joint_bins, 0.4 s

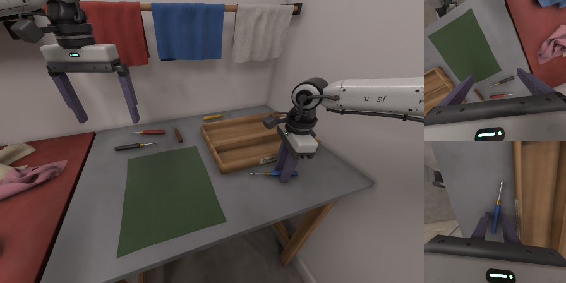R joints 111 36 -119 86 -72 76 -48, 522 -219 13, 0 0 -100, 100 3 0, 36. L joints 122 33 -109 64 -66 101 -151, 547 271 198, 0 0 -100, 0 100 0, 128. Torso joints 209. Base. Camera 157 0 412, 80 0 -60, 0 -100 0

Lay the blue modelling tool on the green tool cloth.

128 128 128 128 128 128 128 55 128 128 128 128 128 128 128 255 128 128 128 128
